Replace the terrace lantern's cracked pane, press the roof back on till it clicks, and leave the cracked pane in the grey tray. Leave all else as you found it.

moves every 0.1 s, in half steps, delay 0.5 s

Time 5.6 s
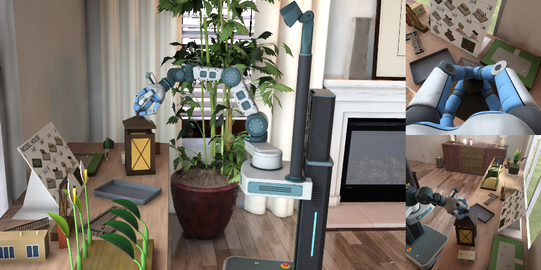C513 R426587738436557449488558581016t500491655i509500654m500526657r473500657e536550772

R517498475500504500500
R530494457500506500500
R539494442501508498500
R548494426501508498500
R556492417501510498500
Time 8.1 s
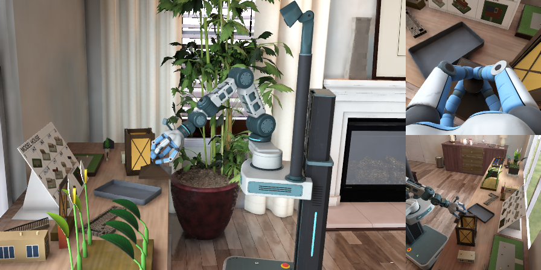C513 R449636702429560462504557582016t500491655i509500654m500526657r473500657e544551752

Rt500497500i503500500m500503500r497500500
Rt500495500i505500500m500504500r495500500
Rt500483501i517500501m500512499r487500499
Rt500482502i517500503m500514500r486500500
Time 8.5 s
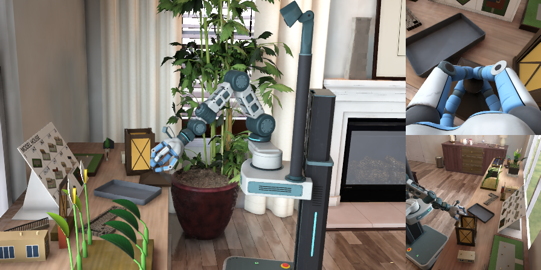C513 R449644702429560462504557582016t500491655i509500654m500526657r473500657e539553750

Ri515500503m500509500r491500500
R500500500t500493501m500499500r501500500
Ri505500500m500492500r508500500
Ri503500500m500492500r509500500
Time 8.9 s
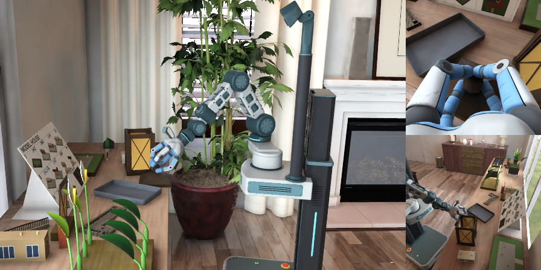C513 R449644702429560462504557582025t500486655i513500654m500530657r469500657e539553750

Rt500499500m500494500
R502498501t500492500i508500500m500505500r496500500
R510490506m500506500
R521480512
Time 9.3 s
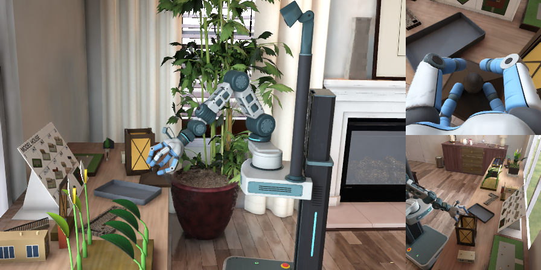C513 R449644702429560462504557582051t500469657i530500657m500539657r460500657e539554750

R529464515
R532452517
R532442517
R529438517
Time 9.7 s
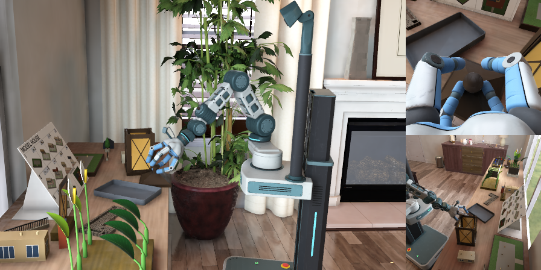C513 R449644702429560462504557582051t500465657i535500657m500535657r464500657e539553750

R522448513
R515464506
R505484503
R502496501
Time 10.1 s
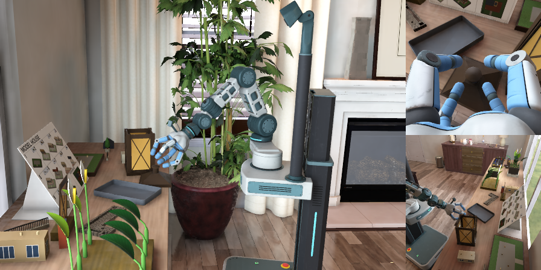C513 R456634706429560462504557582059t500461657i539500657m500539657r460500657e551548755

hold
R500500500
Rt500499500i501500501m500501500
Rt500492503i513500503m500508503r487500503
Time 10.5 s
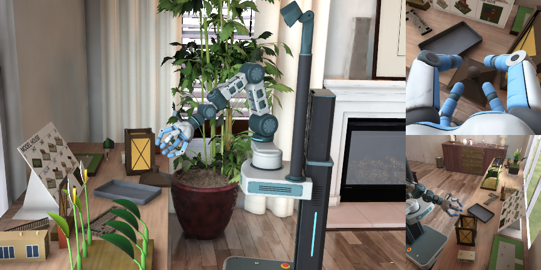C513 R460626708429560462504557582059t500461657i539500657m500539657r460500657e558545758

Rt500475505i542500503m500525505r462500504
Rt500458503i561500495m500540503r441500497
Rt500457498i567500482m500543498r432500482
Rt500469495i543500484m500534495r448500477
Ri524500487r470500482
Ri512500491r485500489
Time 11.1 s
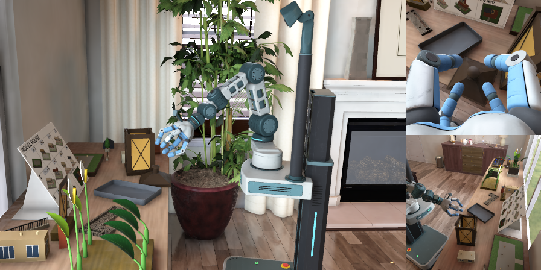C513 R460626708429560462504557582063t500459658i541500658m500541658r459500658e558545759

Ri510500492r495500496
R501498503500502500500t500506500m500494500r497500497
R505492512502506501500t500512500m500488500r499500499
R509484524504510500500t500512500m500488500
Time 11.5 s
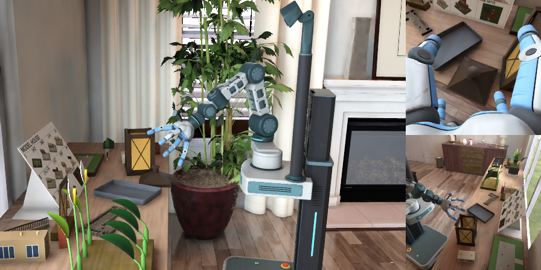C513 R460626708429560462504557582153t500412659i609500649m500584660r390500649e558545759

R518472541508516502500t500511500m500489500
R522462557511522504500t500511500m500489500
R527456572513528501500t500511500m500489500
R527452581516530500500t500511500m500489500
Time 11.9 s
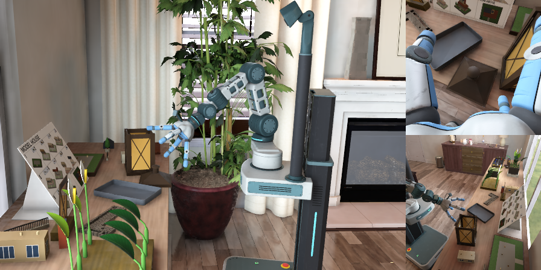C513 R460625708429560463505557582160t500410658i623500639m500590658r377500639e560544759

R524452589516532500500t500511500m500489500e544494528
R521452594516534500500t500511500m500489500e533498526
R516456595515534497500t500511500m500489500e522500522
R513458596516532496500t500511500m500489500e510500518
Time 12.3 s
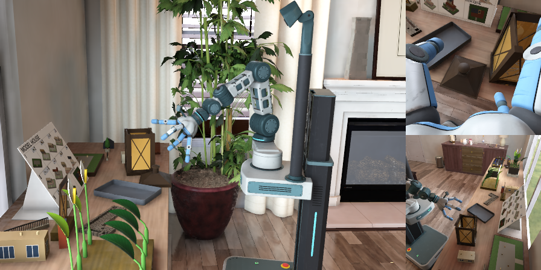C513 R463620717424560474513553584135t500423658i624500638m500577658r376500638e567543761

R510462597516532496500t500512500m500489500
R508464600517532494500t500512500m500488500
R508464600516532493500t500512500m500488500
R506464596515530495500t500513500m500487500
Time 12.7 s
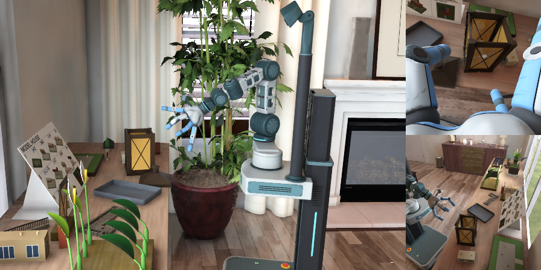C513 R469609739421561502535542584105t500439658i624500638m500563658r376500638e579542768

R505468586515528495500t500513500m500487500
R504474572512524495500t500513499m500487499
R502482552508518498500t500506499m500487499
R503488534505512499500t500506500m500492500
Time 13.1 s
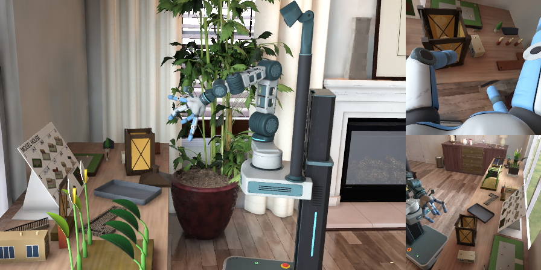C513 R472600761427563526555531578078t500453658i624500638m500550658r376500638e580542769

R502494517t500504500m500495500
R499498506503502499500t500501500m500499500
Rt500507497i499500501m500488496r503500502
Rt500501500i500500499m500497500r500500501
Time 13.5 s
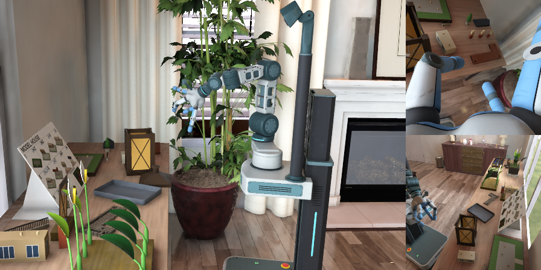C513 R473594778436562545569523568047t500469658i624500638m500535658r376500638e578541768

R501498498t500506498i499500501m500491497r502500502
R500488500t500510496i495500504m500485493r504500504e501490498
R500474500t500498501i501500500m500503501r499500499e501474498
R500460500e501462498
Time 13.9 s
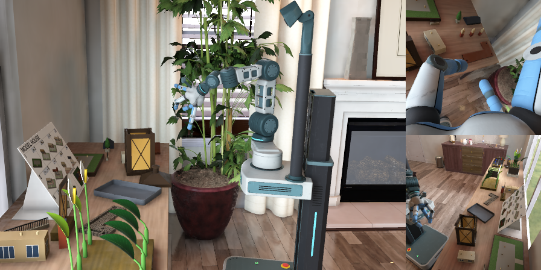C513 R474593782438562548572520566037t500473657i624500638m500529657r376500638e577541767

R500450500e502458501
R500450500e500458500
R500456500m500502501e500458500
R500470500e500458500
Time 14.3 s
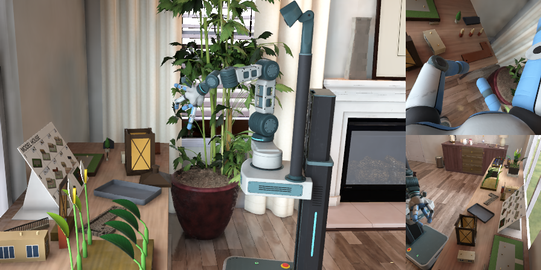C513 R474592782438562549572520566022t500479655i623500639m500520654r378500640e577541767

R500486500e500474500
hold
hold
hold
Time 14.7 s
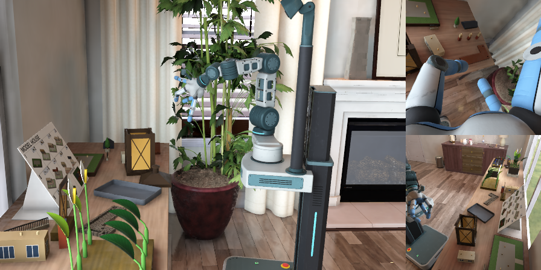C513 R474582782438562548572520566033t500474657i624500638m500526657r376500638e577532767

hold
hold
B500500504
B500500512
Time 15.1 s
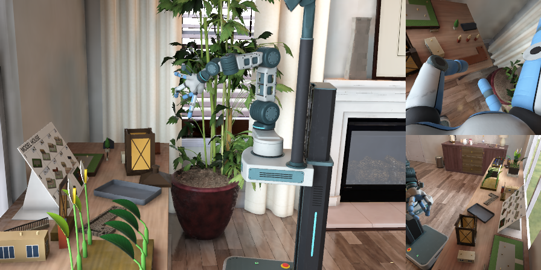C513 R474578782438562549572520566034t500474657i624500638m500527657r376500638e577527767

B500500522
R499500497 B500500530
B500500537
B500500544
B500500551
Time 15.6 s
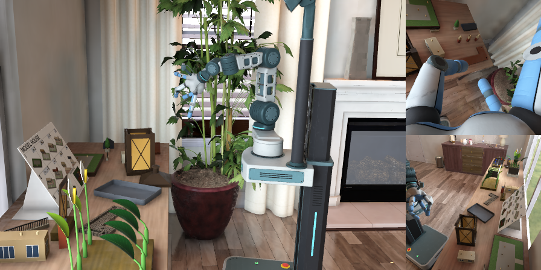C513 R473578780437562548571520567034t500474657i624500638m500527657r376500638e576527767

R499500497 B500500557
B500500563
B500500568
B500500572
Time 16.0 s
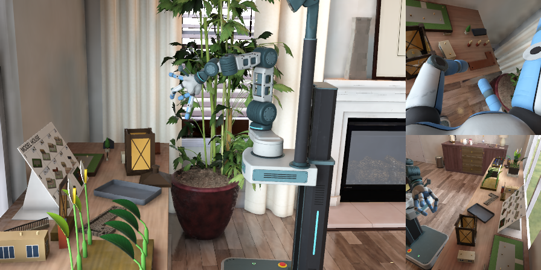C513 R468578769433562542565520573034t500474657i624500638m500527657r376500638e573527765

B500500575
B500500578
B500500580
B500500581
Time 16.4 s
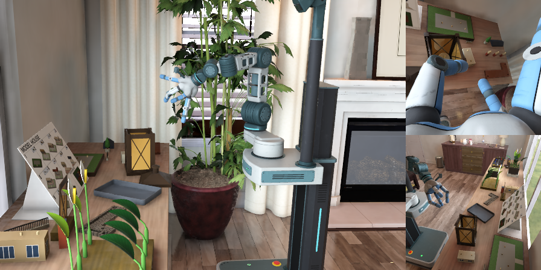C513 R461578741426562527548520585034t500474657i624500638m500527657r376500638e564527760

B500500581
B500500580
B500500578
B500500576
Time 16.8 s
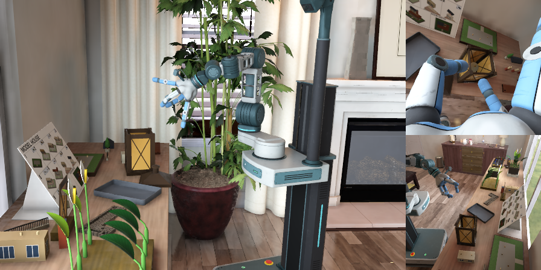C513 R461578710422562508526520594034t500474657i624500638m500527657r376500638e556527752

B500500572
B500500567
B500500561
B500500556
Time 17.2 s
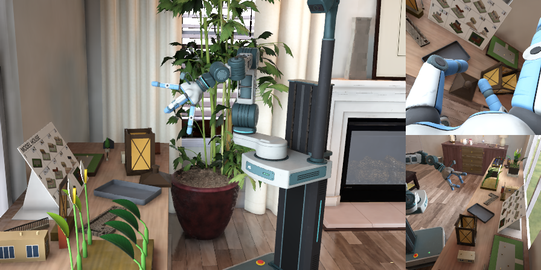C513 R467578681422562491505520598034t500474657i624500638m500527657r376500638e551527744

B500500550
B500500543
B500500535
R499500502 B500500526
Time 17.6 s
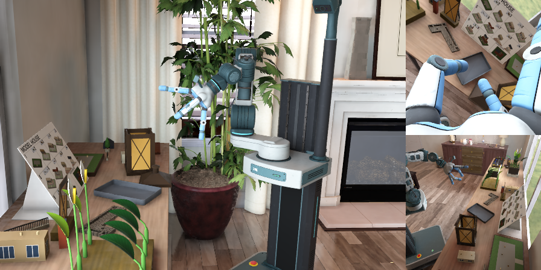C513 R479578655425562475484520597034t500474657i624500638m500527657r376500638e548527735

B500500518
B500500510
R497500501 B501500504
B507500500
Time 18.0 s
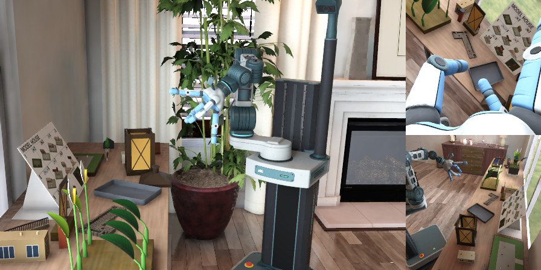C513 R491578639430562464470520593034t500474657i624500638m500527657r376500638e547527727

B517500499
B527500499
B536500499
B543500500
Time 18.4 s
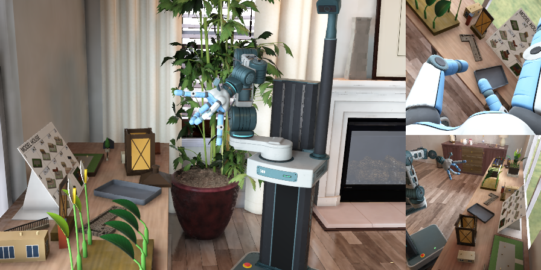C513 R495578634432562460465520591034t500474657i624500638m500527657r376500638e547527725

B550500500
B556500500
B561500499
B565500499
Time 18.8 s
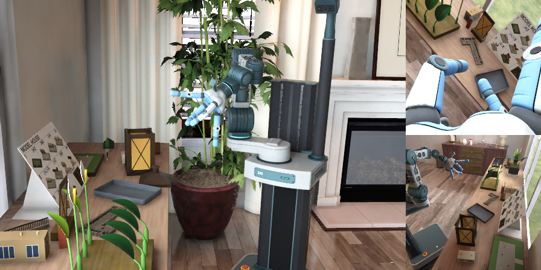C513 R489578625432562460465520591034t500474657i624500638m500527657r376500638e541527715

B567500499
B567500500
B565500500
B562500500
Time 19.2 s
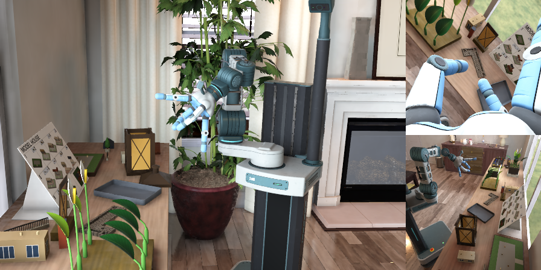C513 R479578607432562460465520591034t500474657i624500638m500527657r376500638e532527700

B558500499
B553500499
B547500500
B539500500
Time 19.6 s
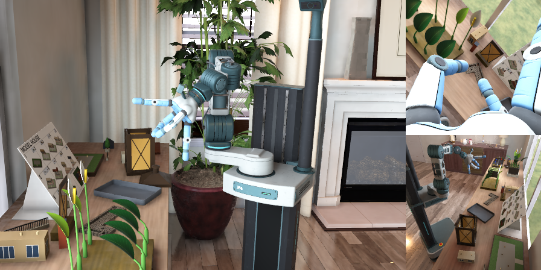C513 R464578581432562461465520592034t500474657i624500638m500527657r376500638e518527674

B531500500
B521500500
B511500500
B503500498
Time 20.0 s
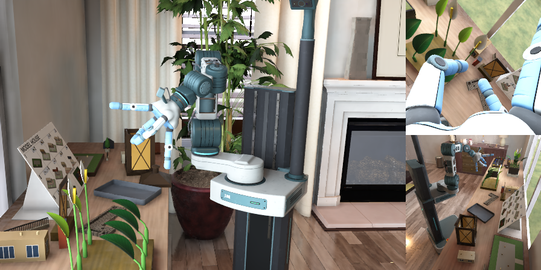C513 R451578559432562461466520592034t500474657i624500638m500527657r376500638e505527652

B500500492
B500500482
R500500500 B500500472
B500500463
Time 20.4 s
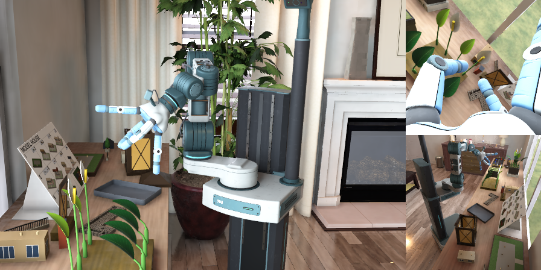C513 R445578548432562461466520592034t500474657i624500638m500527657r376500638e497527638

B500500454
R499500502 B500500446
B500500440
B500500435
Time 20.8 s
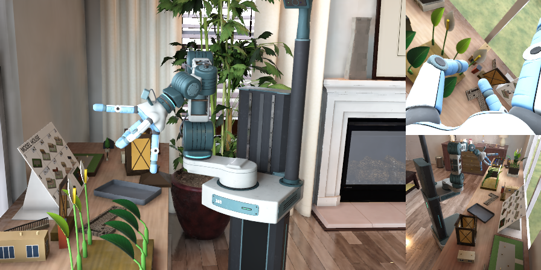C513 R442578552430562463469520593034t500474657i624500638m500527657r376500638e497527640

B500500430
B500500426
R499500502 B500500423
B500500421
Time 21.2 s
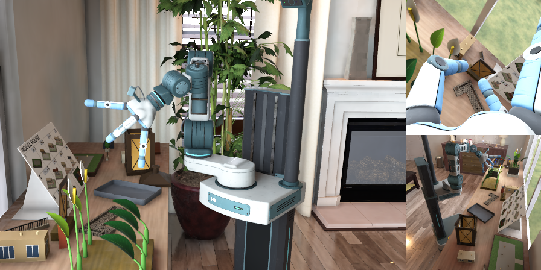C513 R430578568426562474483520596034t500474657i624500638m500527657r376500638e498527646

B500500420
B500500421
B500500424
B500500428
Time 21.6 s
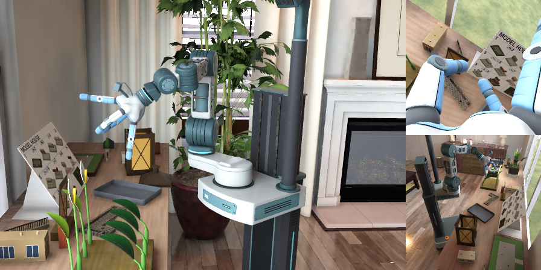C513 R416578599422562493508520598034t500474657i624500638m500527657r376500638e502527658

B500500432
B500500437
B500500444
B500500452
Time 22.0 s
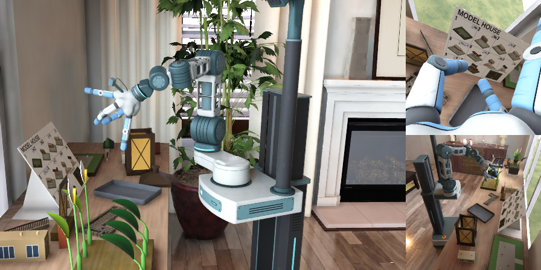C513 R411578631422562512531520593034t500474657i624500638m500527657r376500638e508527668

R499500497 B500500461
B500500469
B500500478
B500500488
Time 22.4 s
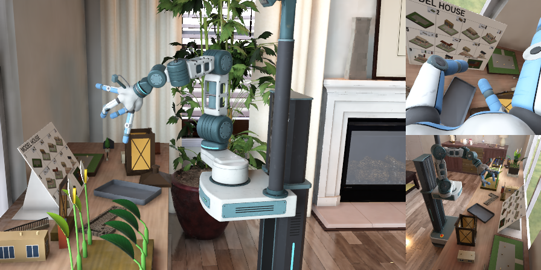C513 R412578657426562527549520585034t500474657i624500638m500527657r376500638e515527674

R499500497
hold
hold
hold
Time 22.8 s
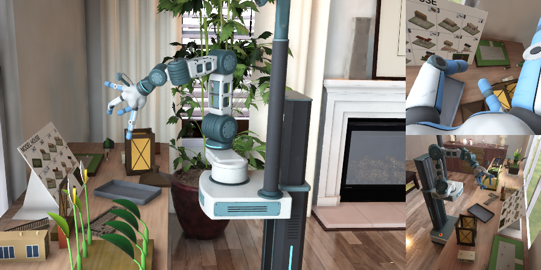C513 R415578669429562534556520580034t500474657i624500638m500527657r376500638e518527676

R506504513501504498500
R512508528501508498500
R519514546502514497500
R526518562501520494500
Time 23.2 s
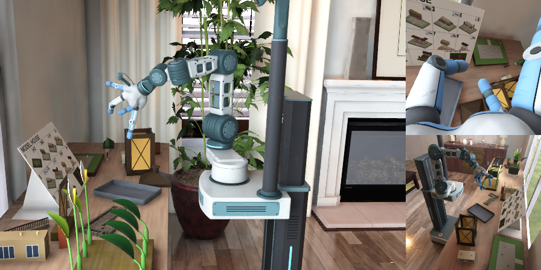C513 R415578670430562535557520579034t500474657i624500638m500527657r376500638e519527676

R532524577502524492500
R537526587502528492500
R541528592502530492500
R540528593503528490500
R539528592503528490500
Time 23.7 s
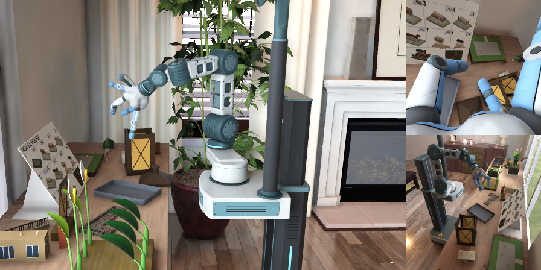C513 R417580676433562540562519576034t500474657i624500638m500527657r376500638e520527677

R539528592503530490500
R539528592505530491500
R538528590505528491500
R538528590502528492500
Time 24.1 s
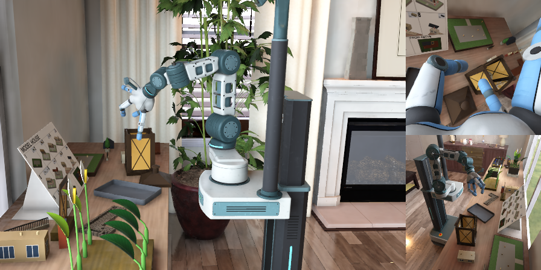C513 R425585694445565553577514562034t500474657i624500638m500527657r376500638e522527677

R535530586502526492500
R525538568503520495500
R514542548502512497500
R504538525
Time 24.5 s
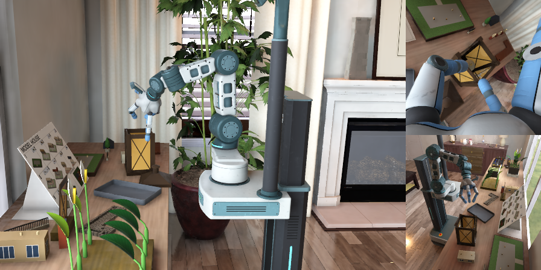C513 R435592717465567566590506542034t500474657i624500638m500527657r376500638e519527676

R499528513
R498514503502500501500
R500504500
hold
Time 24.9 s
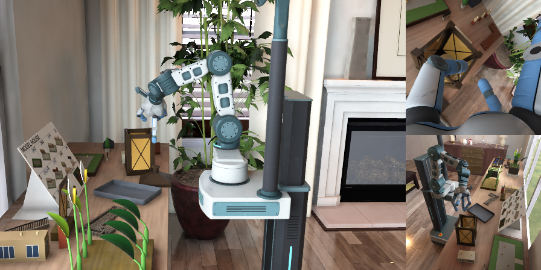C513 R442599733479567571596501527034t500474657i624500638m500527657r376500638e515528677

R500500500
R500502500
R499510502t500506497i499500501m500490496r501500501
R500520504t500504500i500500499m500495500r500500499
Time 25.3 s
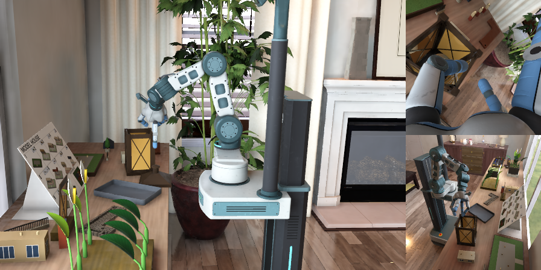C513 R443605737481567572597500525034t500474657i624500638m500527657r376500638e511529677

R499528506i500500499
R498534503t500501502i501500499m500499502r499500499
R499534502t500504501m500497501
R500532500t500505500m500496500
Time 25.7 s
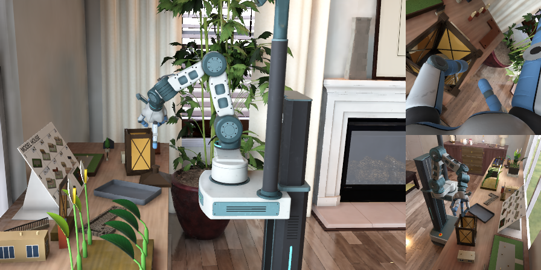C513 R442605737481567572597500525033t500474657i624500638m500526657r376500638e511529677

R500528500t500510495i497500503m500485493r503500503e489512498
R500522500t500502499i499500501m500498499r501500501
R502512501t500499501m500501501
R500504500498500499500i501500499r499500499
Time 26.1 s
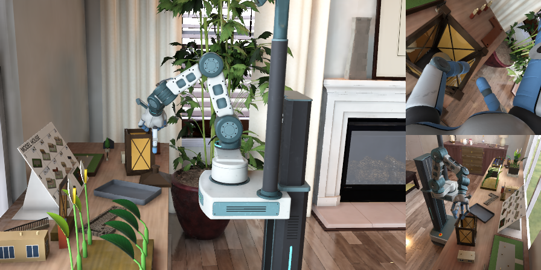C513 R442612738481567572597500525024t500478658i624500638m500521657r376500638e508530677

hold
Rt500505500m500497501
Rm500496500
Rt500506500m500495500
